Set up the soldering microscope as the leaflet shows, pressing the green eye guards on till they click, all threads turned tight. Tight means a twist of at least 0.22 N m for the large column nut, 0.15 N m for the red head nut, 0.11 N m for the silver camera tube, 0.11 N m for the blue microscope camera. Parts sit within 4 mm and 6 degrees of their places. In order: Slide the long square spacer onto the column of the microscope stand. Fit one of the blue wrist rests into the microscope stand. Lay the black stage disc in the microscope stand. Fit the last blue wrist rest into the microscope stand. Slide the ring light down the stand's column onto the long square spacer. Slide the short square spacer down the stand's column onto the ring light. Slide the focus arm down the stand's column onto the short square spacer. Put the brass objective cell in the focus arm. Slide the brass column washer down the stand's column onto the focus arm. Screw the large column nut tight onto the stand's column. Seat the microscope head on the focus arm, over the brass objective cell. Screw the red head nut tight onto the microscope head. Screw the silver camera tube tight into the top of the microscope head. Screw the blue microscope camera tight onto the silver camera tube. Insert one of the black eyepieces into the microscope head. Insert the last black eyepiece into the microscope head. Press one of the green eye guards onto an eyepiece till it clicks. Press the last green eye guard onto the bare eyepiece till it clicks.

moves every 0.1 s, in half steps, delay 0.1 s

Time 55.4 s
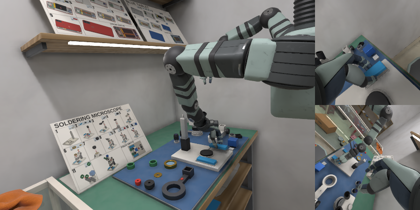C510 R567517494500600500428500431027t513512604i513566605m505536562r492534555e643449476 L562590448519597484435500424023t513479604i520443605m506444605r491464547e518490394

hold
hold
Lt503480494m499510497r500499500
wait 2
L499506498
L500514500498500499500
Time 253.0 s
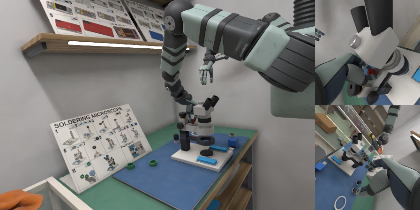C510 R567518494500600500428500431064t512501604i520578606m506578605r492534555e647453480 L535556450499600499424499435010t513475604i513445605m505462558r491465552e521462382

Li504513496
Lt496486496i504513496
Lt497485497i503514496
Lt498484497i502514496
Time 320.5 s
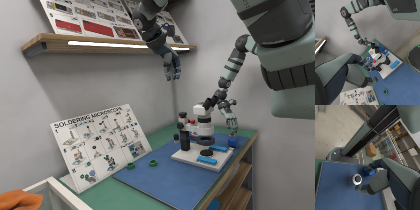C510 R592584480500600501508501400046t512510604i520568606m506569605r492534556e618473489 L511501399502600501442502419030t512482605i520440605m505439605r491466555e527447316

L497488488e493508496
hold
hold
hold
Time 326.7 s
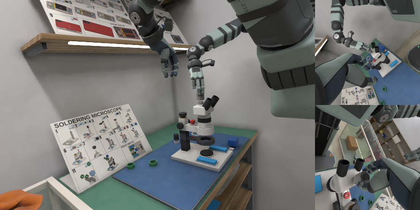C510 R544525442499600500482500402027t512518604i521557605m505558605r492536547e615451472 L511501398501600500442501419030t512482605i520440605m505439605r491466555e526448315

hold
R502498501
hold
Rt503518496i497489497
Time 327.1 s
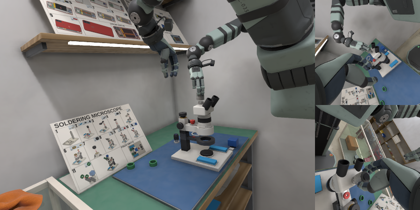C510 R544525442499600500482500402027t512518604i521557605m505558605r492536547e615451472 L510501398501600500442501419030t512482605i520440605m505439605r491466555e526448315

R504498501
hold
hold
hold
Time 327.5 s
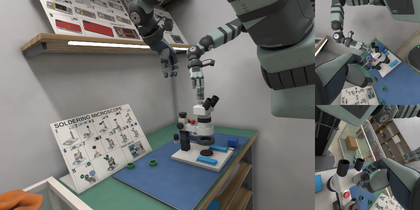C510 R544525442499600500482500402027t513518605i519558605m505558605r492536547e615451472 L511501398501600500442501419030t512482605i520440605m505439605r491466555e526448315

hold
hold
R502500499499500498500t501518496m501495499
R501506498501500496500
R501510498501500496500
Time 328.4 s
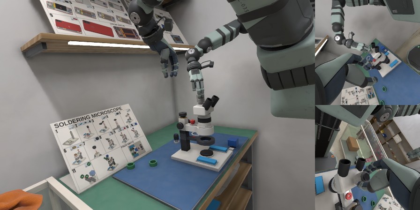C510 R544528442503600500482501402027t513518605i519558606m506558605r492536547e612452472 L510501398501600500442501419030t512482605i520440605m505439605r491466555e526448315

R502510499
R504506499
R502498499
R502498499
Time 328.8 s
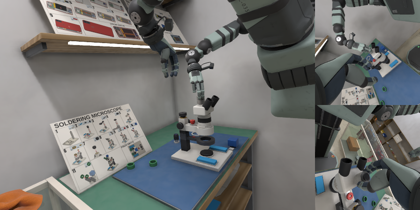C510 R544529442503600500483501402027t513518605i519558606m506558605r492536547e612453472 L511501398501600500442501419030t512482605i520440605m505439605r491466555e526448315

hold
Rt500518495i499489497
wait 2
R502500499500522500500
R502500499500546500500
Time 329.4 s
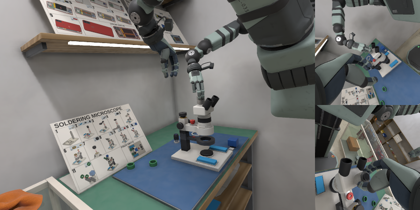C510 R544529442503600500476501403027t512518605i520558605m506558605r492536547e613453473 L510501398501600500442501419030t512482605i520440605m505439605r491466555e526448315

R502498501501558502500
R502498501501560502500
R502500499500560500500
R500500500498560501500t503517496
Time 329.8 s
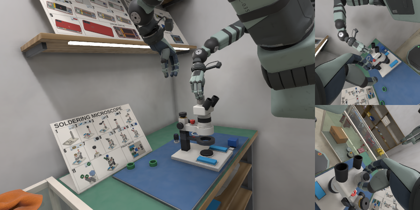C510 R544529442502600498437500422027t511518604i520557605m506559605r492536547e622451476 L511501398501600500442501419030t512482605i520440605m505439605r491466555e526448315

R501498502498560501500
R502500501500560500500
R502500499500560500500e512488491
R502500499501560502500
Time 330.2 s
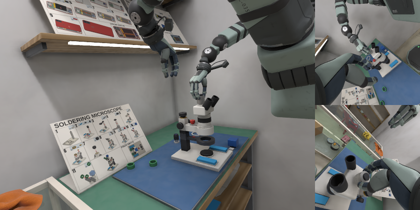C510 R544529442501600497412500452027t512518605i520558605m506559605r492536547e627449475 L511501398501600500442501419030t512482605i520440605m505439605r491466555e526448315

R502500501501560502500
R502500501500560500500
R502500499500560500500
R502500499500562500500
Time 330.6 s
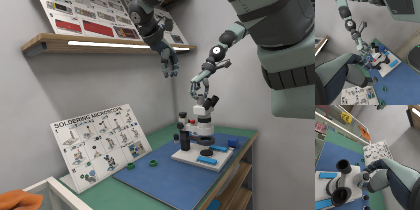C510 R544529442499600496400499501027t512518605i520557605m506558605r492536547e625443467 L511501398501600500442501419030t512482605i520440605m505439605r491466555e526448315

R502500501498562501500
R502498501498560501500
R504500501500560500500e461478436
R504500499500562500500
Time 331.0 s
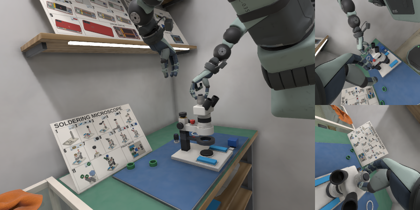C510 R544529442497600496408499539027t512518605i520558605m506558605r492536547e618437454 L511501398501600500442501419030t512482605i520440605m505439605r491466555e526448315

R502500501498562501500
R504498501498560501500
R504498501501560502500
R502500501501560502500
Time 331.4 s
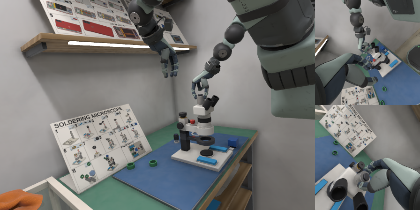C510 R544529442496600497434500575027t512518605i520557605m506558605r492536547e610435439 L510501398501600500442501419030t512482605i520440605m505439605r491466555e526448315

R504498499498562501500t504518496m499494498e454516466
R504500499498562501500e452524483
R502500501498560501500
R504498499500556500500
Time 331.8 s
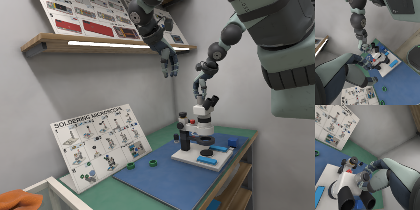C510 R544529442495600498474500597027t513518605i520558605m505558605r492536547e601439433 L510501398501600500442501419030t512482605i520440605m505439605r491466555e526448315

R504500499501540502500
R502500499501520502500
R502498499500508500500
hold
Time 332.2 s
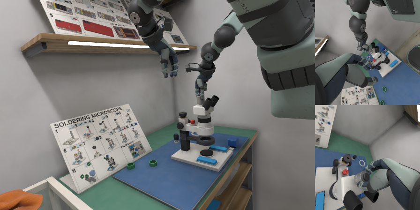C510 R544529442494600500499500600027t513518605i520558605m505558605r492536547e597441429 L510501398501600500442501419030t512482605i520440605m505439605r491466555e526448315

hold
hold
R502500499500496500500t501509498i499494498m500497499
R502500501500494500500t500499500i500499500m500499500
R502500501500490500500i500501500m500501500
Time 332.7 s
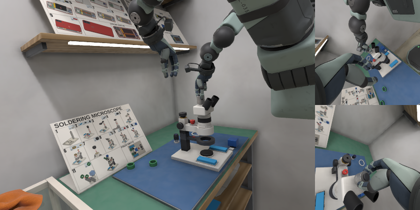C510 R544529442495600500498500600028t513517605i520558605m505558605r492536547e597440429 L511501398501600500442501419030t512482605i520440605m505439605r491466555e526448315

R502500499500484500500
R502500499500466500500t500500499i500501500m500501500
R504498501500448500500t500499500i500501500m500501500
R504498501500440500500t500495500i500505500m500505500
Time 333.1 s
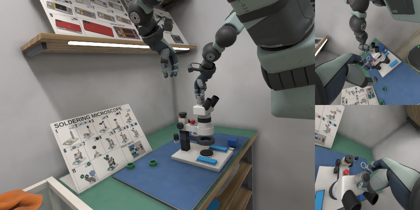C510 R544529441495600499479500598031t513516604i520559606m505560605r492536547e602438433 L510501398501600500442501419030t512482605i520440605m505439605r491466555e526448315

R504500501499436498500i500506500m500506500r500499504
R504500499501432498500t500498500m500504500r500498505
R502498499502428499500i500502500r500498506e541500570
R502498499502426499500t500501500r500499505
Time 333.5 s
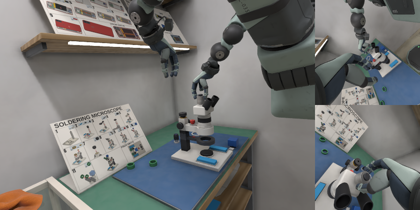C510 R544529441497600498430499571040t513512605i520565606m505565605r492534552e610436445 L511501398501600500442501419030t512482605i520440605m505439605r491466555e526448315

R504500501502422499500
R504500501501414498500
R504500499501408498500
R502500499502400499500
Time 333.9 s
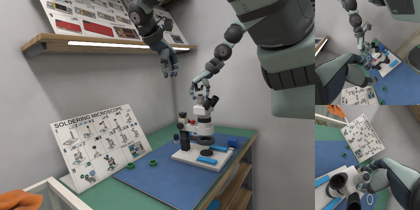C510 R544529442499600498403499526040t513513605i520565606m505565605r492533555e622442465 L511501398501600500442501419030t512482605i520440605m505439605r491466555e526448315

R502500499502394499500
R502498501502392501500
R504498499502390501500
R504500499502390501500
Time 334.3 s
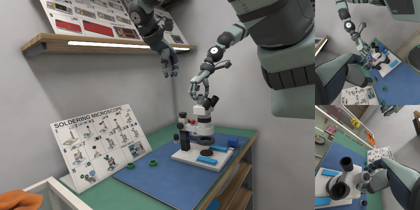C510 R544529442500600499413499451039t513513605i520565606m505565605r492534555e626452477 L511501399501600500442501419030t512482605i520440605m505439605r491466555e526448315

R501500498502390501500
R502500499502390501500
R502498499502392499500
R504498499502398499500
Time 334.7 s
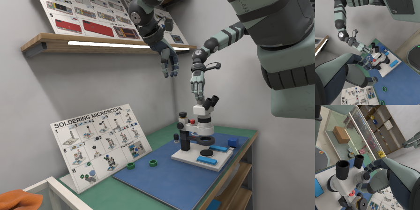C510 R544529442499600501477500403039t513513605i520565606m505565605r492534555e612453473 L511501398501600500442501419030t512482605i520440605m505439605r491466555e526448315

R503498497502410499500
R505500497499444498500
R506500498
R507498502500498500500
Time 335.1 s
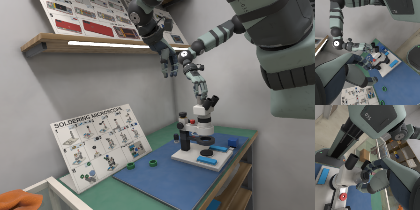C510 R544529442499600500530501405039t513513605i520565606m505565605r492534555e602453466 L510501398501600500442501419030t512482605i520440605m505439605r491466555e526448315

R505498503
Rt500502500i500498500m501498500
Rt500505500i500494500m501495500
Rt500505500m500495500
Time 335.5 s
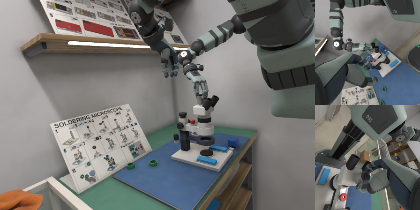C510 R544529442499600501530501405036t513515605i520563606m506563605r492534555e603453466 L511501398501600500442501419030t512482605i520440605m505439605r491466555e526448315

Rt500505500i500494500m500494500
Rt500505500i500499500m500494500
Rt500501500i500498500m500499500
Rt500507499i500495499m500497499
Rt501514497i499492498m500494497r500500498
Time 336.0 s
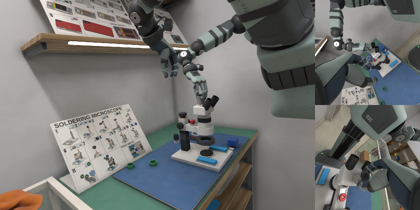C510 R544529442499600501530501405029t513518605i520559606m505559606r492534555e602453466 L510501398501600500442501419030t512482605i520440605m505439605r491466555e526448315

R504500501500504500500t501518495i499490497m500492496
R504500501500524500500r500500497
R504498501501548502500t502518495i499489497m499491497
R504498501499574502500r500500498e559512553
R504498501498596501500i498490498r500500498
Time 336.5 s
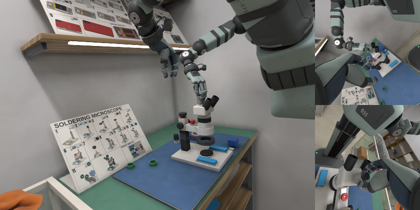C510 R544529442499600501496501400027t512519604i521558605m505558605r492534552e610453472 L510501398501600500442501419030t512482605i520440605m505439605r491466555e526448315

R504500501498606501500
R504500499501608502500t504518496r500500498
R503498497501608502500
R503500497498606501500e533484493
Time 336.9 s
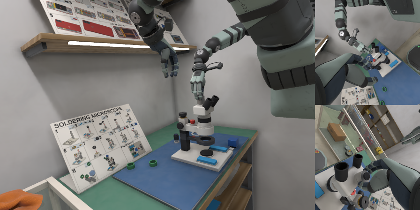C510 R544529442499600501433500426027t512519604i520559606m505558605r492534550e625453478 L511501398501600500442501419030t512482605i520440605m505439605r491466555e526448315

R503500497498606501500i499489497r500501498
R503500497500606500500
R503500497500606500500
R503500497500604500500e442446405
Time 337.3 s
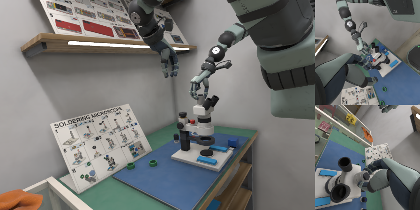C510 R544529442499600500400499496027t512519605i520559605m505558605r492534548e624444468 L511501399501600500442501419030t512482605i520440605m505439605r491466555e526448315

R503500495500604500500t503518495m500492498r500501499
R501500498500606500500
R501500498500608500500
R501500498502608501500
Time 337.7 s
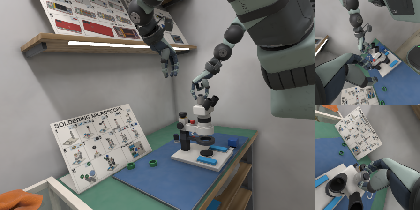C510 R544529442499600499433500574027t512519605i520558605m505558605r492535547e609437444 L511501398501600500442501419030t512482605i520440605m505439605r491466555e526448315

R501500498500608500500e424520414
R499498498500606500500
R499500498500578500500t505519495r500501500
R501500498500542500500
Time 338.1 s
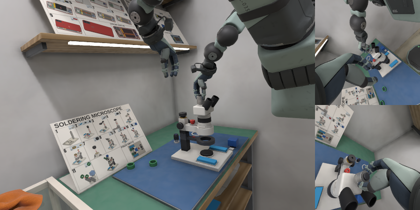C510 R544530441499600500492500600027t511518604i520558605m505558605r492536547e596441429 L510501398501600500442501419030t512482605i520440605m505439605r491466555e526448315

R502498499500518500500
hold
hold
hold
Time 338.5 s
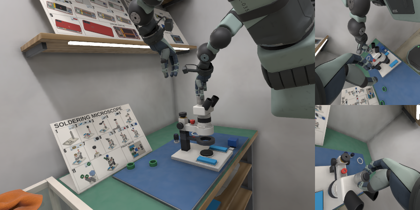C510 R544530441498600500505500600027t512518605i520558605m505558605r492536547e595442428 L511501398501600500442501419030t512482605i520440605m505439605r491466555e526448315

R500500500500498500500t503511498i499494499m500496499
R502500499500494500500t500501500i500499500m500499500
R502498499499490498500t500499500i500501500m500501500
R500500500499482498500
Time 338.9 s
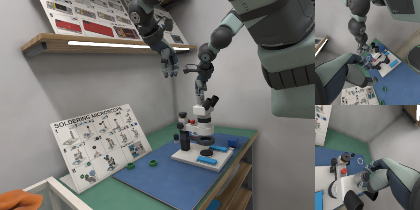C510 R544530441499600500501500600030t512517605i520559606m504559606r492536547e595441429 L511501398501600500442501419030t512482605i520440605m505439605r491466555e526448315

R501500498500464500500t500499500i500501500m500501500
R504500499500442500500m500501500
R504500501499418498500t500496500i500505500m500504500
R504498501499402498500t501497500i500505500m500507500r500499504e559484576
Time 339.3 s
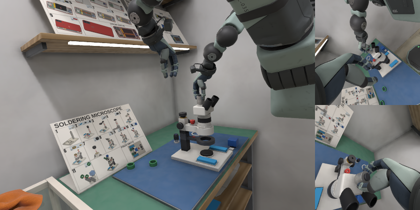C510 R544530441499600500452500588035t512514605i520562606m504562606r492536547e602437435 L510501398501600500442501419030t512482605i520440605m505439605r491466555e526448315

R506498500500394500500m501505500r500497505
R504500501500392500500r500498506
R502500499500394500500m501500500r500499505
R502500499502396499500
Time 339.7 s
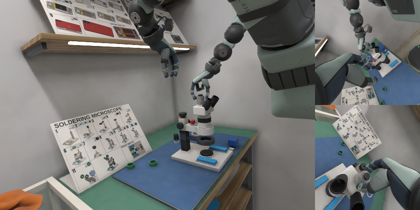C510 R544529441499600499404499528040t513513605i520565606m505566606r492534554e618439458 L511501398501600500442501419030t512482605i520440605m505439605r491466555e526448315

R504500499502394499500r500500502
R504498499502392499500
R502498501500392500500
R502498501500390500500e495546543
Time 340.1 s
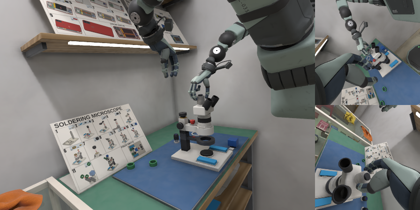C510 R544529442500600500408500460040t513513605i520565606m506566606r492534555e627450476 L511501398501600500442501419030t512482605i520440605m505439605r491466555e526448315

R502500499502390499500
R502500499502390501500
R501500498502390499500
R501498498502394499500
